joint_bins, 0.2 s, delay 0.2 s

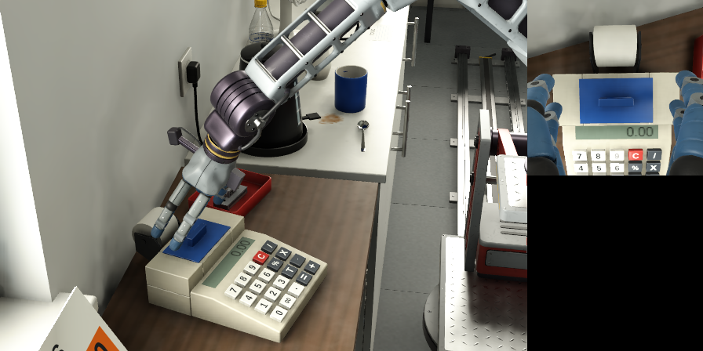R joints 59 43 83 151 -39 -24, 608 -658 131, -11 -41 -90, -97 25 0, 126, tips 18 -74 147, 18 74 147, -18 74 147, -18 -74 146. Torso joints 344. Camera 1799 -296 943, -84 -17 -51, -18 98 -2

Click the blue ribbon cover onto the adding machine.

121 113 137 129 120 131 255 128 128 128 128 128 128 128 128 128 128 128 128 128
